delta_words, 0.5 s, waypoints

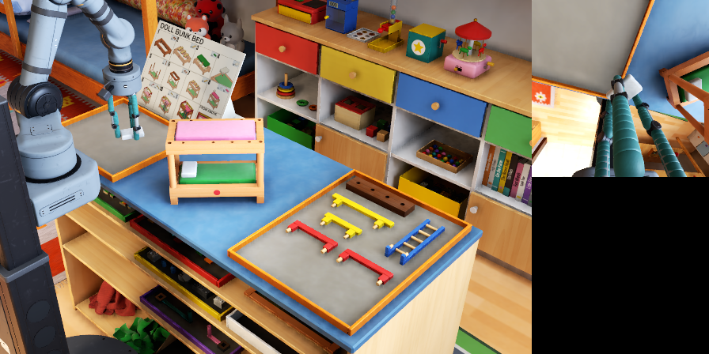R -392 975 1706, 0 100 1, 95 0 32, 49. Base. Camera 1106, 0 55 83, 100 -1 0

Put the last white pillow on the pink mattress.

R right 58 up 86 near 34 tipnear 1 cw 34 close 10 B500500500
